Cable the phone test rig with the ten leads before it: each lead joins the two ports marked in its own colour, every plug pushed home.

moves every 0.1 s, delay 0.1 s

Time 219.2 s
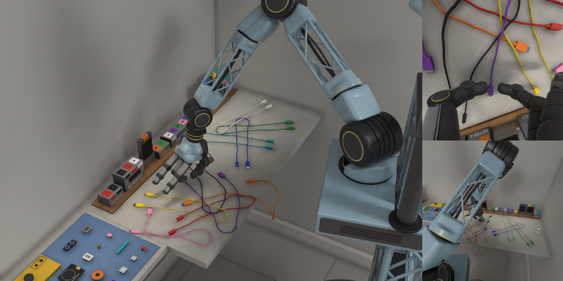C537 R477860657486599492424484437018t500478658i530624658m500519660r470625657e556699682

hold
R503495492m500499500e501494497
R508489482t500504498i500499501m500494497r500497503e500486490
R514485467t500501500i500501499m500499500r500500501e496476479
R518485455501499500500t500504498i500499500m500495498r500498502e492470469
R521487449501497499500t500507496i500497503m500489495r500496503e489470464
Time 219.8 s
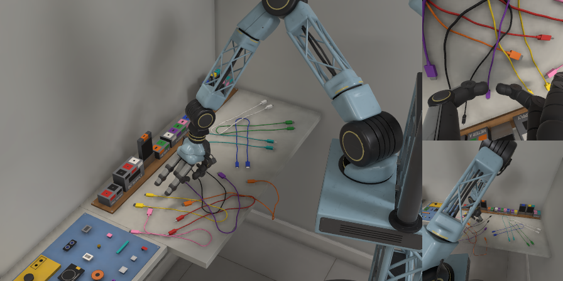C537 R480856650485599492424484437013t500480657i530623658m500516659r470624658e556694678

R522489447501494499500t500500501i500503497m500501501r500501499e488473464
R522490447501491499500t500498502i500505496r500505496
R523492447501488498500r500503497
R523495447502485497500r500503497
R522500448502484497500t500499500
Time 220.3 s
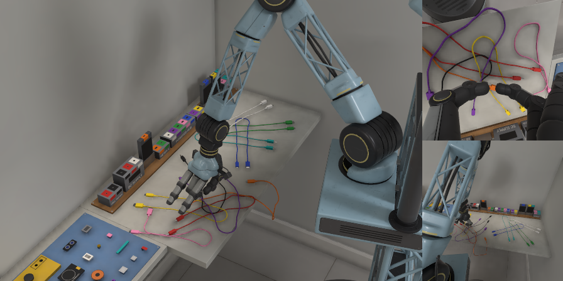C537 R493850620488599493434487426012t500481658i530624658m500516660r470623659e547678655

R519507451501485498500e477499472
R517515457501488498500i500502498e473506475
R511518473
R506516488
R502509498499500500500
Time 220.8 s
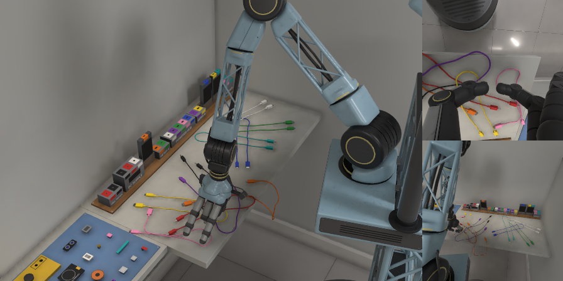C537 R501855600492600494450491414013t500481658i530623659m500517660r470624657e535680642

hold
R500500500i500503497
hold
hold
hold
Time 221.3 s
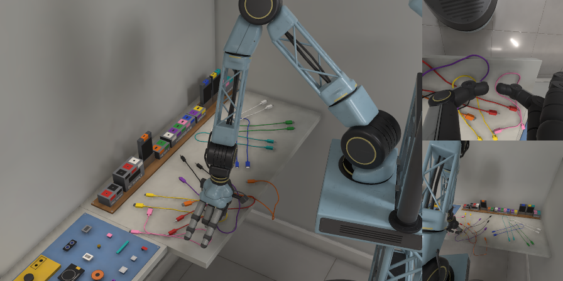C537 R501857600492599493450490414013t500481658i530622659m500517660r470624657e535681643

hold
R503504499
R506508498
R508510497
R508510497
R508510498
